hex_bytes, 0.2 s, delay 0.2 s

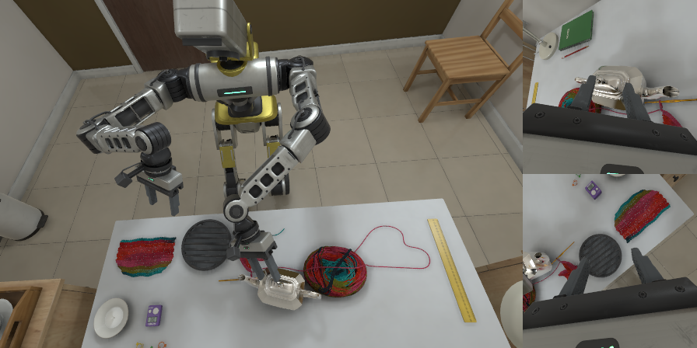R -318 607 268, -19 90 -40, -89 1 45, 67. L -39 709 98, 35 65 -68, -79 59 16, 45. Camera 1623, -7 86 50, 100 8 0

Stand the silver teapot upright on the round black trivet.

7BA6D18C587F8667DC75671C6F48636B688A6D6B67
